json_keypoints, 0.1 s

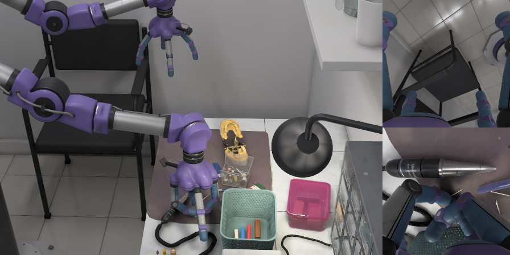R 719 -482 4, -3 -21 -98, 100 0 -3, 0, tips 0 -3 163, -26 0 113, 0 10 164, -146 0 157. L 736 258 130, 0 0 -100, 0 -100 0, 195, tips 0 110 179, 110 0 179, 0 -110 179, -110 0 179. Camera 533 -1718 1186, 12 81 -57, 99 -16 -2
{"right": {"points": [722.7, -456.4, 120.8, 708.8, -481.9, 3.9, 728.8, -481.9, 3.3], "thumb": [0.0, -2.5, 163.1], "index": [-25.8, -0.1, 112.8], "middle": [-0.2, 10.5, 163.8], "ring": [-146.2, 0.0, 157.1]}, "left": {"points": [736.1, 258.3, 250.2, 736.2, 150.6, 130.2, 736.3, 366.0, 130.3], "thumb": [0.0, 109.8, 178.8], "index": [109.9, 0.0, 178.8], "middle": [0.0, -109.9, 178.8], "ring": [-109.9, 0.0, 178.8]}}

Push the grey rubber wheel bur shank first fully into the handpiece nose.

{"right": {"points": [721.6, -457.0, 120.6, 707.6, -482.6, 3.8, 727.6, -482.6, 3.1], "thumb": [0.0, 0.5, 161.0], "index": [-25.6, -0.1, 112.9], "middle": [0.7, 8.6, 162.6], "ring": [-145.9, 0.0, 156.6]}, "left": {"points": [736.2, 258.1, 250.2, 736.3, 150.5, 130.2, 736.3, 365.9, 130.3]}}
